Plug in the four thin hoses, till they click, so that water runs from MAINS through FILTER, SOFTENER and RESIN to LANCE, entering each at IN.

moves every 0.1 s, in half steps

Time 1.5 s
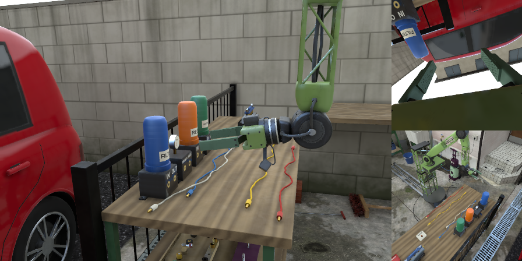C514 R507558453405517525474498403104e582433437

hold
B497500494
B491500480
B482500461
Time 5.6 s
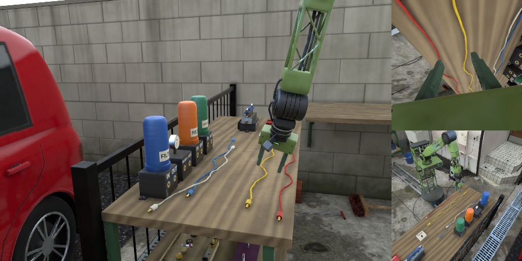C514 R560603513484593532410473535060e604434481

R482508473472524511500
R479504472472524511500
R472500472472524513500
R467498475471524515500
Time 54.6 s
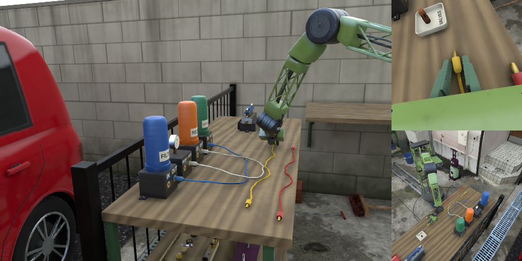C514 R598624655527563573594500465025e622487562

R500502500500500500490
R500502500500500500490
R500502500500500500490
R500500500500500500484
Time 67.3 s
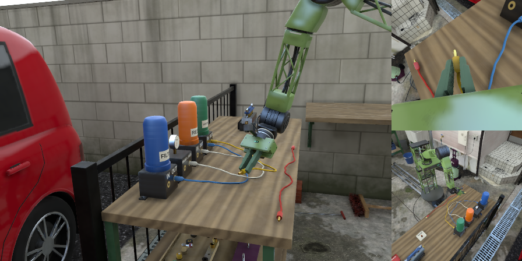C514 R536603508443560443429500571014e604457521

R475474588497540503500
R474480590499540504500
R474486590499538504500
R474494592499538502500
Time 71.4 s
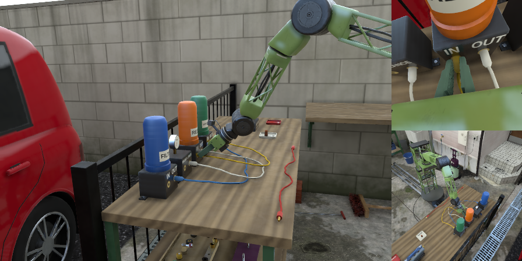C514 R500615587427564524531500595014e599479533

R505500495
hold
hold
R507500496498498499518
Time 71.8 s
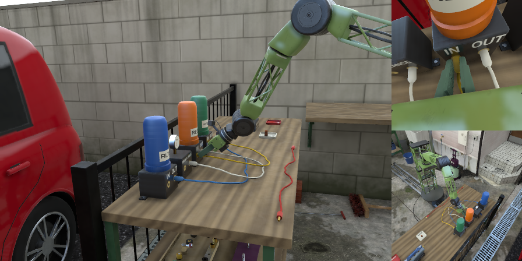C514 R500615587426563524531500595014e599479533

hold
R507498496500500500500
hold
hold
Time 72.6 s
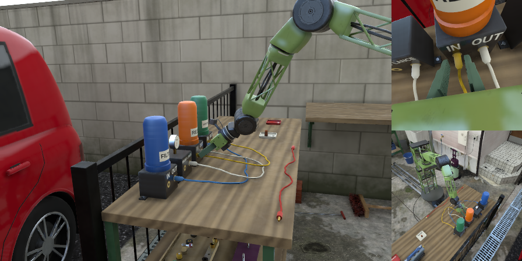C514 R503612585426563524531500595032e601475533

R542448443501484504500
R545458425501474504500
R541468416501468504500
R540480413501464504500
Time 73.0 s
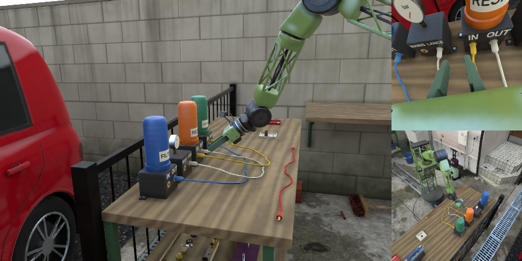C514 R511603572422561514517500599032e607463530

R539488409499462504500
R537488408499462504500
R539492409499462504500
R539496407499460502500
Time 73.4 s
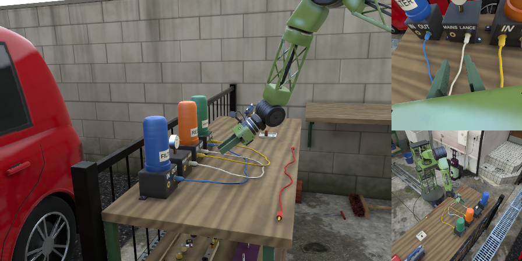C514 R520600551419558490487499599032e609457529

R539496407498460501500
R540496405498462499500
R541500407500462500500
R541500407500460500500
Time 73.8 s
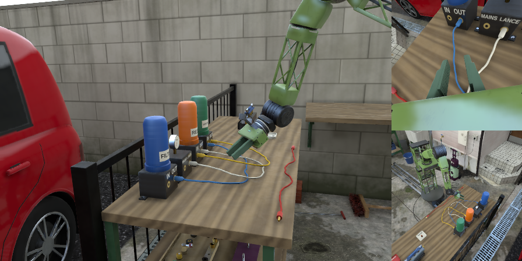C514 R528599533424558471464499593032e610454527

R541502407498460499500
R541504407499462498500
R543506408501462498500
R543508408502462499500
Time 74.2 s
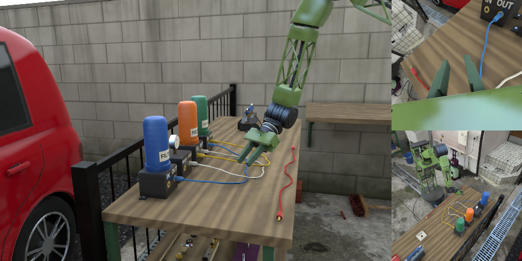C514 R538599511437559449437500578032e609453523

R542510410501462498500
R542512410501460496500
R542514412503460497500
R542516412505462497500
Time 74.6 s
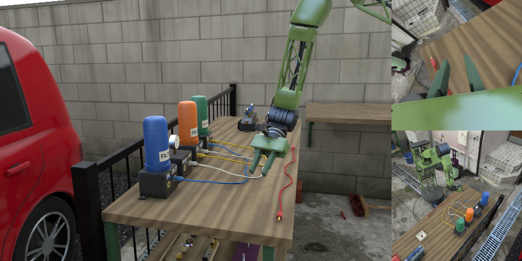C514 R547602492454560435418500557032e605453516

R542520410505462497500
R541528414505466497500
R537534421505476497500
R530538440503484497500
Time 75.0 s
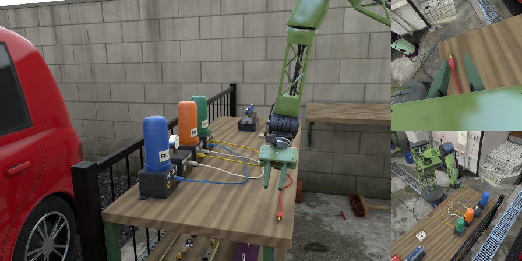C514 R556607474471564428407499537032e598454507

R521538460
R509530482
hold
R501502498
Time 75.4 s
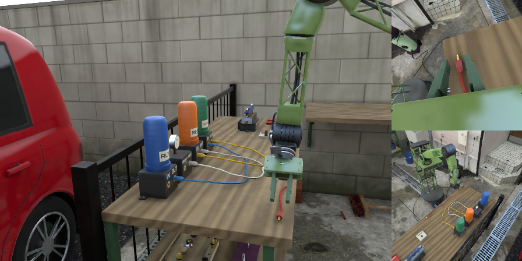C514 R559613468475564428406500533032e594459505

hold
hold
hold
R499520496502498501500
R499540489
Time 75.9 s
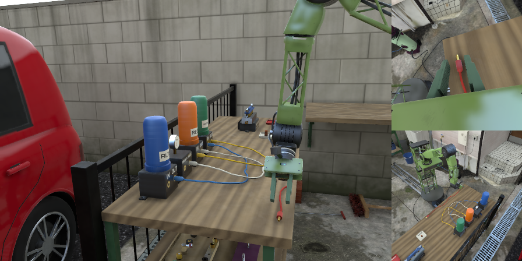C514 R559614468475565428406500533032e593460505

R499546489
R499538496500500500493
R501528498
R498520499
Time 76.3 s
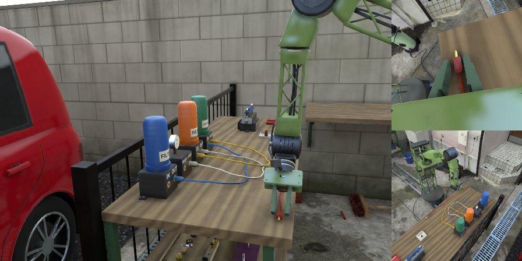C514 R559623466475565428405500532025e589468505

R500508500
hold
hold
R500502500500500500475
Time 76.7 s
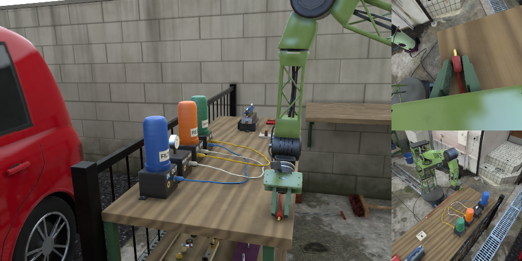C514 R559624466475565428405500532025e589469505

hold
hold
hold
hold
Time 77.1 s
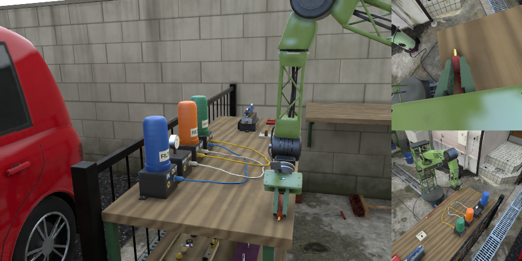C514 R559624466475565428405500532014e589469505

hold
hold
hold
R498472501498502499500
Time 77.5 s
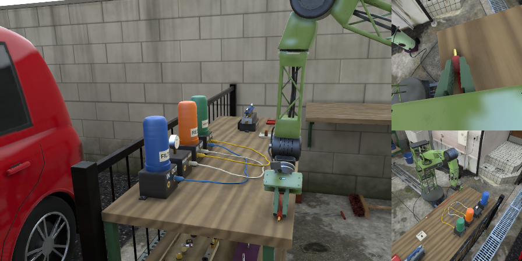C514 R559624466475565428405500532014e589469505

R491442502498506501500
R481424509497518503500
R467428516495528503500
R456440524493534502500
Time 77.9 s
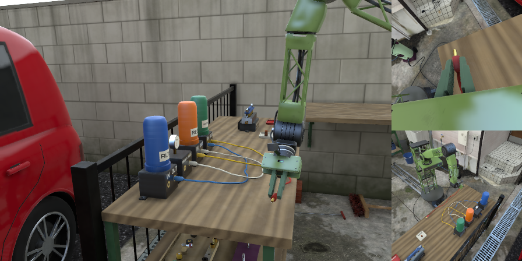C514 R553609469464562431411500546014e595457504

R447452527493538504500
R440464532495540505500
R437472533497538503500
R435478535498538501500
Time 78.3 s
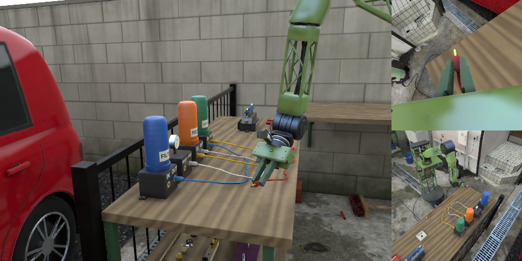C514 R542602475446559440426500567014e598451503

R434484536499540502500
R434490538499540502500
R434494536499538502500
R434498536499538502500
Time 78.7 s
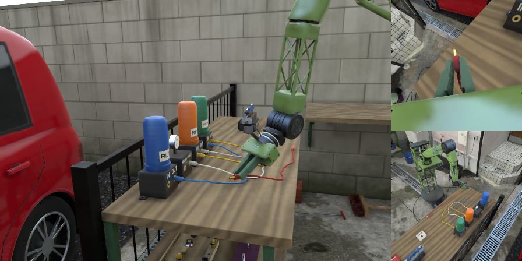C514 R528599483431558457447500585014e597450499

R434502536502540501500
R434506538502540501500
R436510539502540499500
R436516537501540498500
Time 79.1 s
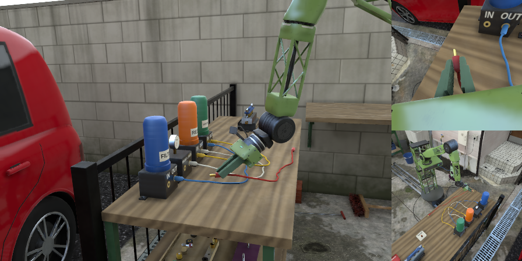C514 R512600492421558482477500597014e593452493

R438518537501540498500
R441526536501540496500
R443532535502538494500
R444534533502538494500
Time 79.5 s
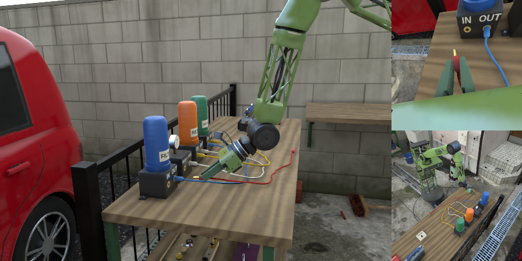C514 R500606500420560504506500600014e588458487

R444534533502538494500
R440534532500536494500
R437534529500530494500
R444528524501518496500
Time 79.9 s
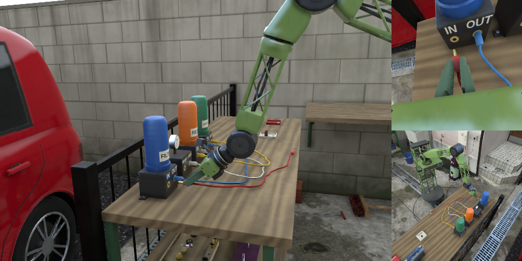C514 R488612506426564521527500596014e581466481

R457522515501508498500
R475512508
hold
hold
hold
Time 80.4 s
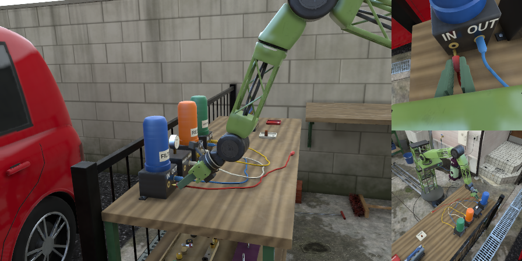C514 R482615508427564524531500595014e579471480

hold
R493500502
R484500504
R482502506
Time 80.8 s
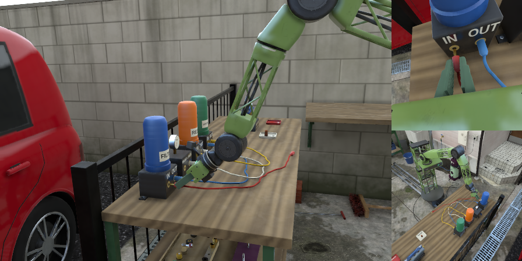C514 R481615509427564524531500595014e578472480

R484500506
R482498506
R480500505
R478500506501500502500
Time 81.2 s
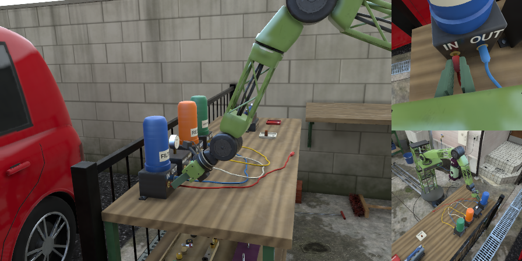C514 R477615510427565524531500595014e578473481

R475500508
R473500509501500504500
R468500510
hold
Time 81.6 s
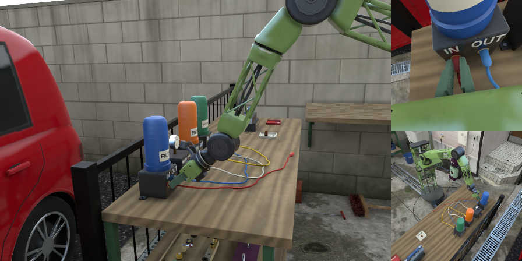C514 R476615510428565523531500595014e577474481

hold
R486500505
R496500501501500504500
R502500499501500502500
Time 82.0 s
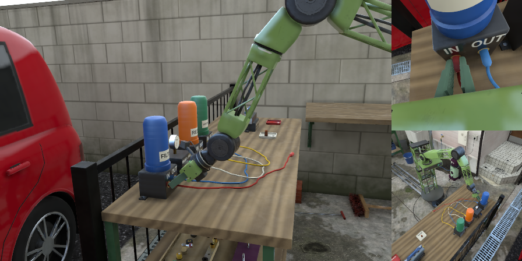C514 R475615510427564524531500595014e577474481

R507500498
R507500498
R507500498500500500500
hold
hold
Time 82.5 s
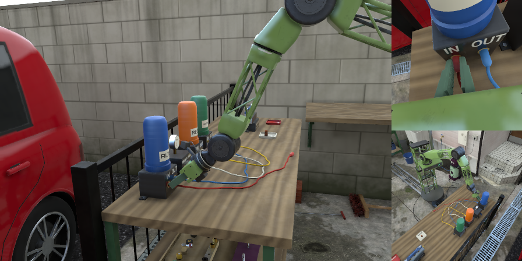C514 R475615510427564524531500595014e577474481

R509500498501500498518
hold
hold
hold
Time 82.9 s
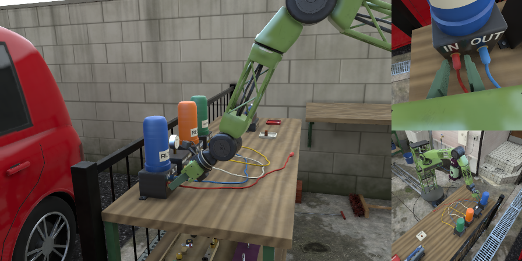C514 R477615510427564524531499595032e577473481

R508490502
R524466504
R546450514499506502500
R568450532501514504500
